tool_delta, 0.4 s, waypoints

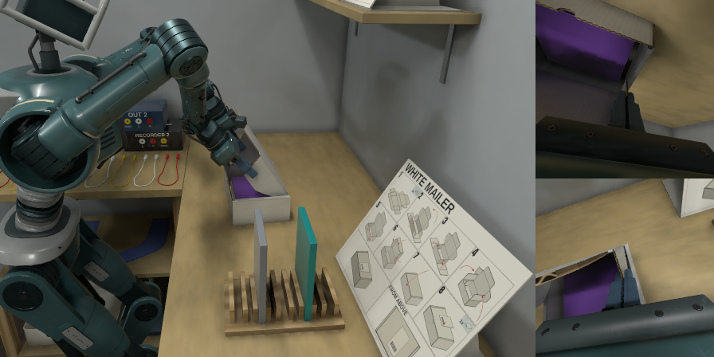R -32 508 1075, 67 73 12, 12 5 -99, 2. L -74 518 1281, 54 84 10, -26 5 96, 2. Base. Camera 664, 1 44 90, 100 -2 0

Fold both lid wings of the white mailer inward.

R478503507502521497499 L520504509503481504498 B500500500
